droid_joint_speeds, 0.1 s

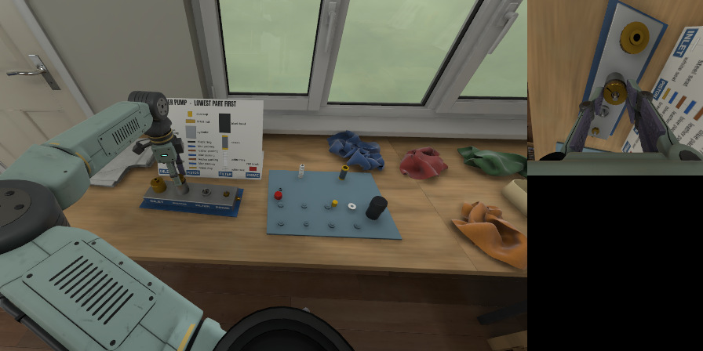R joints -84 106 97 80 73 86 -111, 656 406 843, 0 0 -100, 90 44 0, 36. Torso joints 587. Base. Camera 236 18 1321, 70 16 -69, 22 -98 0

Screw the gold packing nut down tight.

[-0.01, -0.11, -0.13, 0.00, 0.13, 0.10, 2.04, 0.79, 0.000, 0.000, 0.000, 0.00]
